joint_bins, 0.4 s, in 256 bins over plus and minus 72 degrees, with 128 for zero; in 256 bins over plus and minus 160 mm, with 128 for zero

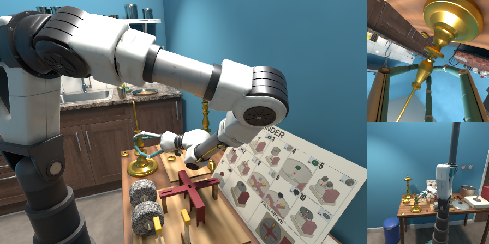R joints 41 72 -98 110 2 42 -57, 353 -85 140, 8 98 -16, -100 8 3, 33, tips 0 -34 199, 18 11 197, -10 8 197. Torso joints 401. Base. Camera -297 -559 509, 87 34 -35, 34 -94 -5

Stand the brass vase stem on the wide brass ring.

128 128 128 128 128 128 128 80 128 122 128 136 133 129 116 135 129 128 128 128 128
